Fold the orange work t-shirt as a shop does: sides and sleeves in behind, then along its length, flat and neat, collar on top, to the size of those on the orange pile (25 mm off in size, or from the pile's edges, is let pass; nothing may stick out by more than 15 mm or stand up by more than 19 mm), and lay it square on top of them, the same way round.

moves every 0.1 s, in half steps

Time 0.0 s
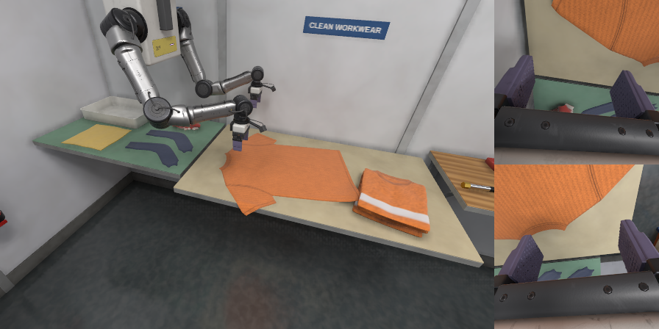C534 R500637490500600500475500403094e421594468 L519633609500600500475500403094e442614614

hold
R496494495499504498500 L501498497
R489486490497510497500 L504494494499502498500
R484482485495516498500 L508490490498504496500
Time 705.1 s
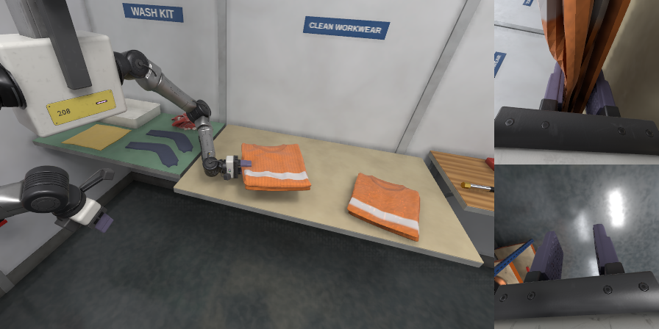C534 R410628361513593535594500465040e327594319 L513659478600496502504600501027e444624546

B499503497
B499502498
hold
B500502499
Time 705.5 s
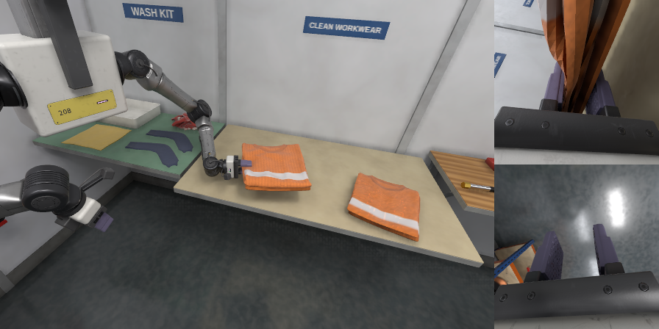C534 R410628362513593535594500465040e327594320 L514659478600496502504600501027e444624547

B497511493
B491525483
B487537474
B485543469
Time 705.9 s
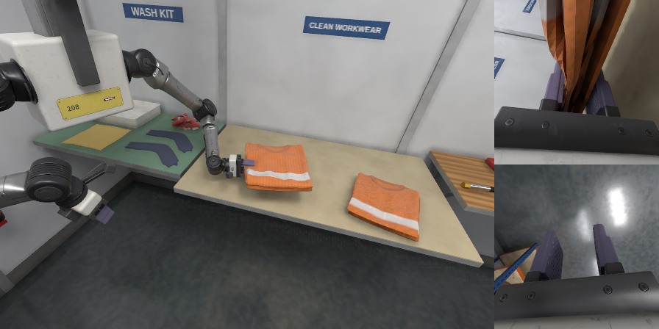C534 R407628371515593534591500460040e323594330 L518659481600496496504600500027e451624551

B485541471
B488531478
B493515488
hold
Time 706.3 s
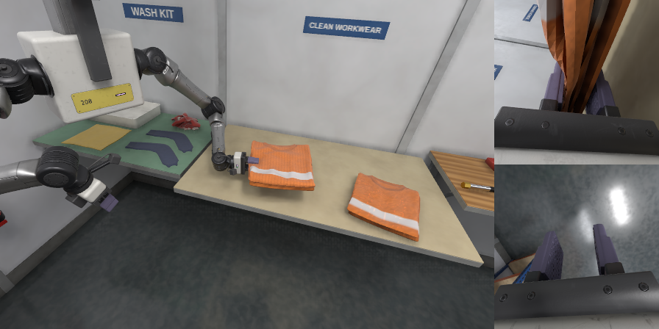C534 R405628380517593533589500454040e318594347 L522659484599496490504600500027e460624559

hold
hold
hold
hold
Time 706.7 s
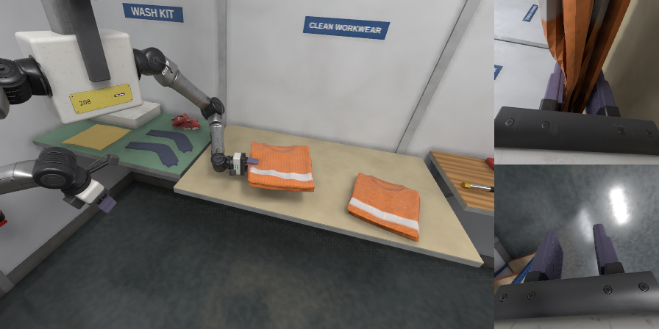C534 R405628379517593533589500455040e318594346 L521659483599496490504600500027e460624558

hold
hold
hold
L501500502500500500500
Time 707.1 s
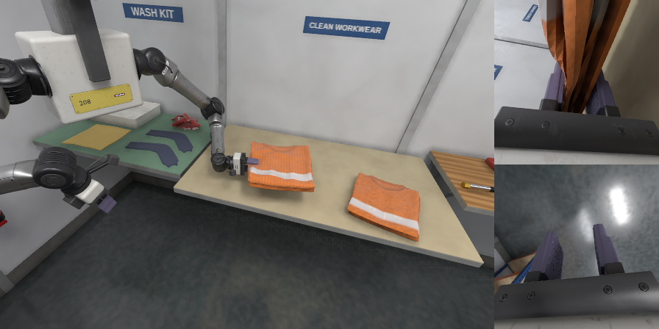C534 R405628379517593533589500455040e318594346 L521659483599497490504600500027e460624558

L500500500
hold
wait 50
L510498502499502498500
L521498503499504498500
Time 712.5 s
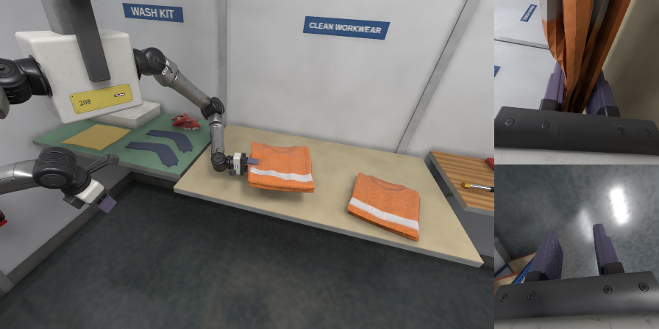C534 R405628379517593533589500455040e318594346 L522659483599498490502600500027e460623559

L529496506500506496500
L532496507500508496500
L532496507499508498500
L535496508499508498500
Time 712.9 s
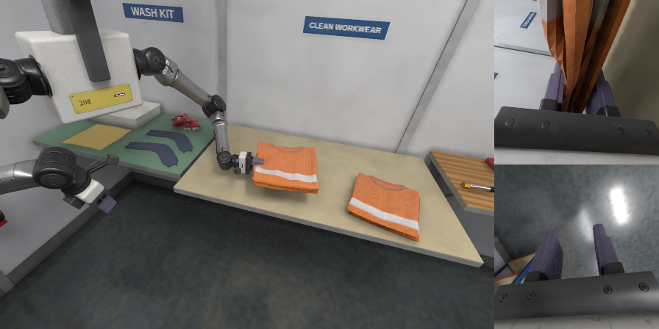C534 R405628379517593533589500455040e318594346 L528659484599498484502600499027e462620560

L539498508501510497500
L544498509501510497500
L544496510499510498500
L544496510498510496500
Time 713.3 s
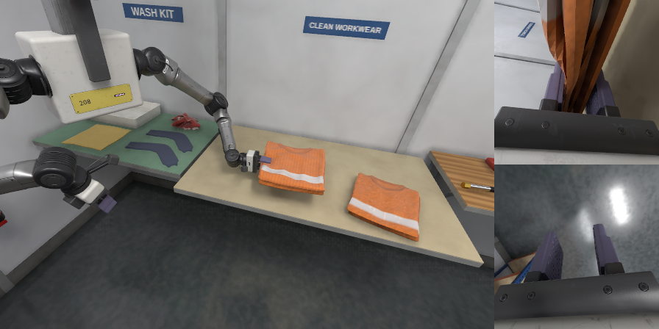C534 R405628379517593533589500455040e318594346 L538659486597498476502600499027e465617561

L547498511500512496500
L549496511501512497500
L549496511499510498500
L546498510499510498500
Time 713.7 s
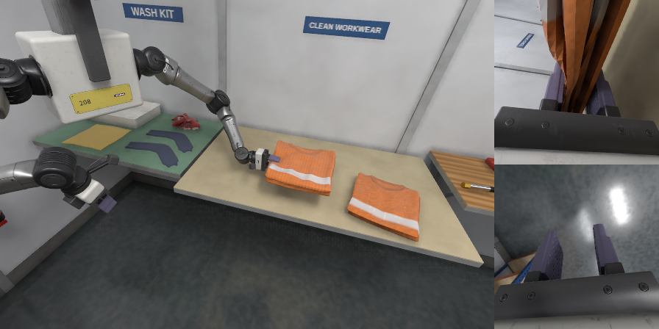C534 R405628379517593533589500455040e318594346 L548659488595498468502600499027e467614560

L544498510499510498500
L544496510501510497500
L544496510500510496500
L542496509498510496500
